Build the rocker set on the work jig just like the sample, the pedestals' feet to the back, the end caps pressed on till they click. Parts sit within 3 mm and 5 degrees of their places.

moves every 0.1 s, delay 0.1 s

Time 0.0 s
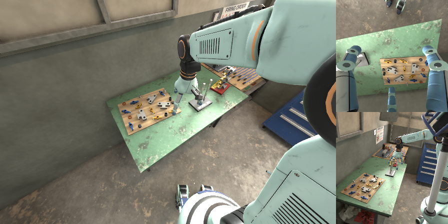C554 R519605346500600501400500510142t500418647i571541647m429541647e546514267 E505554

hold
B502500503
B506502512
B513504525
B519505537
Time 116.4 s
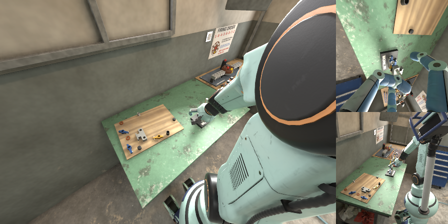C546 R545624360496589545489455589075t500528603i547527647m453527647e533509270 E463547

R472509493498508501500
R472508493498508501500
R472508493498508501500
R471509494498508501500
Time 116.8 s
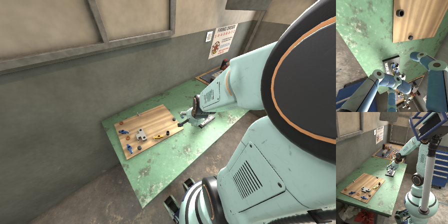C547 R532628357501591542500458591075t500529603i547527647m453527647e535509270 E463547

R470510493498508500500
R463513491498510500500
R455516490497512501500
R449517489497514501500
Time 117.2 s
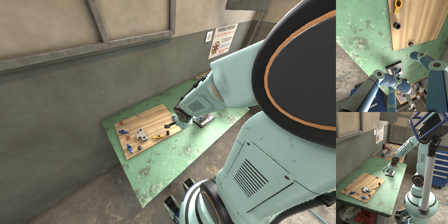C547 R518633353506592539512461591075t500528603i547527647m453527647e535509276 E463547

R445518488497515502500
R444519488496516502500
R445519488496516502500
R444519487497516503500
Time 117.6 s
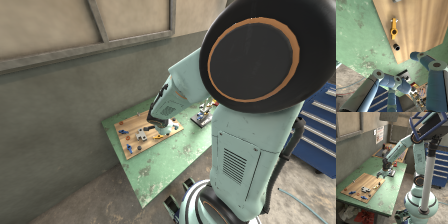C547 R495640348513594532532465588075t500529603i547527647m453527647e524513288 E463547

R443519487497515503500
R444519488496515503500
R444519488496516503500
R444519488497516503500
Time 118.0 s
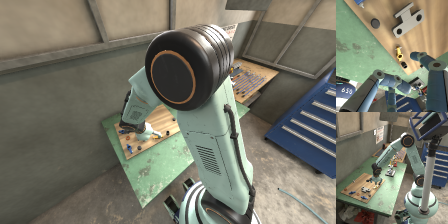C547 R470649342517595525553470580075t500529603i547527647m453527647e506522297 E463547

R445519488497515503500
R445519488497515504500
R447518488498514504500
R456515490498512503500
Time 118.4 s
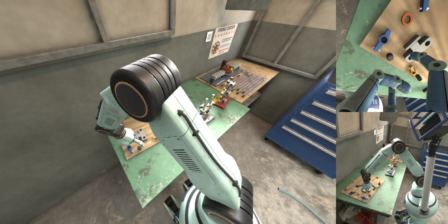C547 R445657336518597516571475566075t500528603i547527647m453527647e489534300 E463547

R469511494499509503500
R483506497
R495502499499501501500
hold
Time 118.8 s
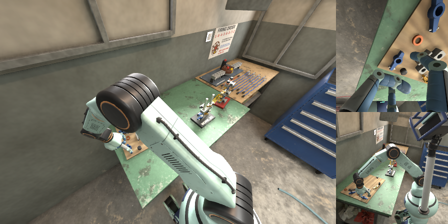C547 R431662333517598512580479556075t500529603i547527647m453527647e480543301 E463547

hold
Ri502501500m499501500
hold
hold
Ri501501500
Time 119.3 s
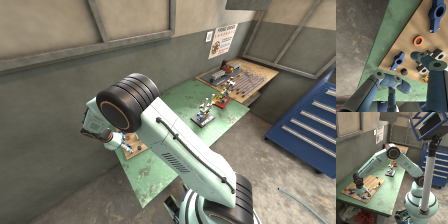C547 R431662333517598512580479556077t500529603i548527647m452527647e480543301 E463547

hold
hold
hold
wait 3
R502511500501500500500
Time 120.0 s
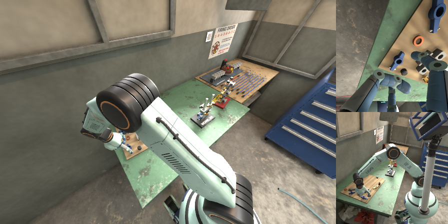C547 R431662333517598512580479556077t500529603i549528647m452527647e480543301 E463547

R504522499501501500500
R503524499
R501520500
R501512500
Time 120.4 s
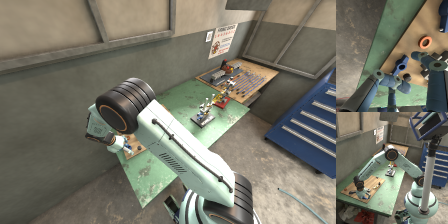C547 R432670332517598512581479555077t500528603i549528647m452527647e478546302 E463547

R500504500
hold
hold
Ri490495500m509495500
Ri487493500m513493500
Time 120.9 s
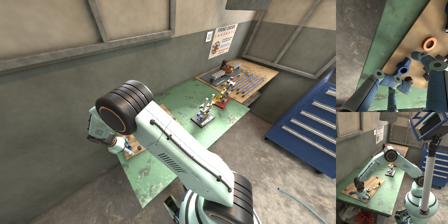C547 R432673332517598512581479555077t500529603i548528647m452527647e477548303 E463547

Ri487493500m513493500
Ri488493499m513493499
Ri486493498m514494498
Ri487495498m514496498
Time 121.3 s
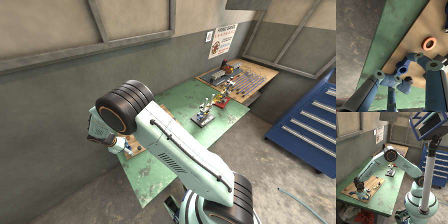C547 R432672332517598512581479555065t500528603i542521647m459521647e477548303 E463547

hold
Ri487498499
hold
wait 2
R500487500
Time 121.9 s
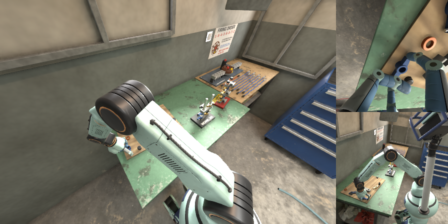C547 R432672332517598512580479555065t500528603i542520647m459520647e477548303 E463547

R502473501
R516468508500503500500
R532469516500506500500
R543472523500508500500
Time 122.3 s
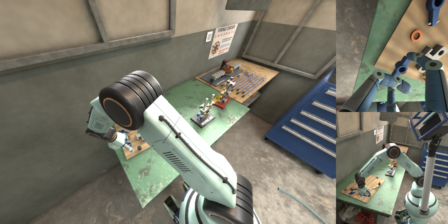C546 R439660336517598512583479552065t500529603i542520647m459520647e485538302 E463547

R549476526500510500500
R551478526500510500500
R552478526500510499500
R552479526500510499500
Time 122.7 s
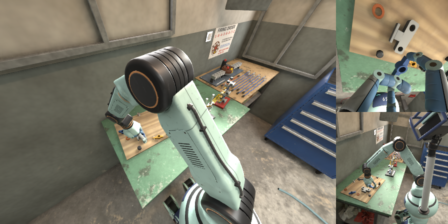C547 R458651346518598509589480541065t500528603i542520647m459520647e497530304 E463547

R552479527500510499500
R551478527500510499500
R552478526500510499500
R551479526500510499500
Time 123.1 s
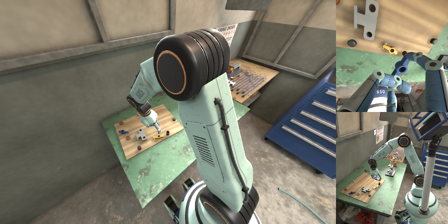C547 R481642358519598506594480527065t500529603i542520647m459520647e510523304 E463547

R551479527500510499500
R551479527500510499500
R551478527500510499500
R551478527501510499500
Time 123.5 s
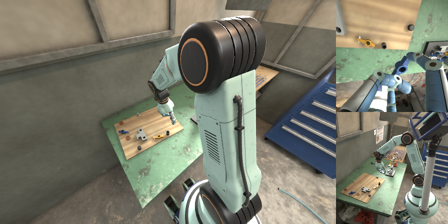C547 R504632369519598503597480512065t500528603i542520647m459520647e521520304 E463547

R551479527500510499500
R551479527500509499500
R551479527500509499500
R551479527501510499500
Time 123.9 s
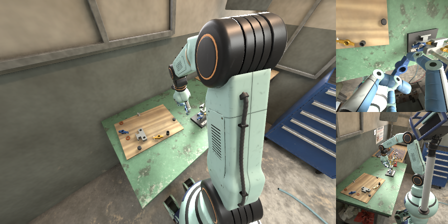C547 R527623381519598500598481498065t500529603i542520647m459520647e528519306 E463547

R551479527501510499500
R550479527500510499500
R547481525500509499500
R538485520500507499500
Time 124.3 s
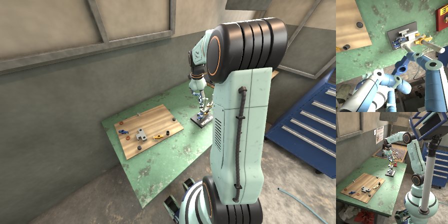C547 R550614392519598496596480482065t500529603i542520647m459520647e534521312 E463547

R525490513500504499500
R512494506500502499500
R503498502
hold
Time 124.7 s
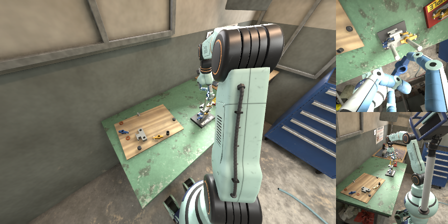C547 R559610397519598495595480477065t500528603i542520647m459520647e539524317 E463547

hold
R499509501500500497500
R499519502500500496500
R499519502
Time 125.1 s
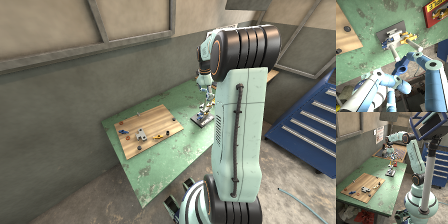C546 R559613397522597495595477477065t500529603i542520647m459520647e538524318 E463547

R500514500500500499500
R501507499
hold
R500500500
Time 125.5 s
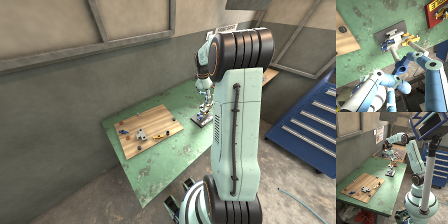C547 R559618398524597495594476477065t500528603i542520647m459520647e538526320 E463547

hold
R500502500500500499500
R499510501498500492500
R498521501496500485500
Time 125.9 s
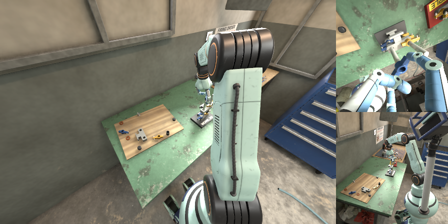C547 R559619398525597495594474477065t500529603i542520647m459520647e538526320 E463547

R498530501495500479500
R499535500495500478500
R500539500497500485500
R500540501
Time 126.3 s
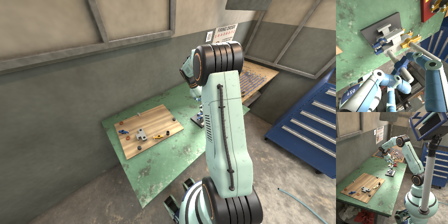C547 R559635398553584488582446480064t500528603i541520647m458520647e531537331 E463547

R501530500
R500519500
R500509500
hold
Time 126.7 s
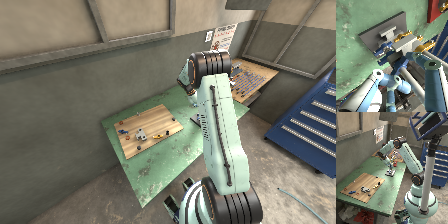C547 R559644398554584488581445480064t500529603i541519647m458519647e530541335 E463547

hold
hold
Ri506504500m500500501
Ri511506500m501500500
Ri513508500m501500500
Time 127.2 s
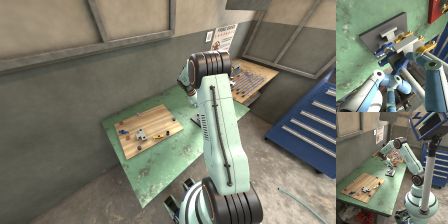C547 R559644398553584488581445480065t500529603i542519647m458519647e530541335 E463547

Ri508504500m501500500
Ri499499500
Ri494497500m501500500
Ri494497500
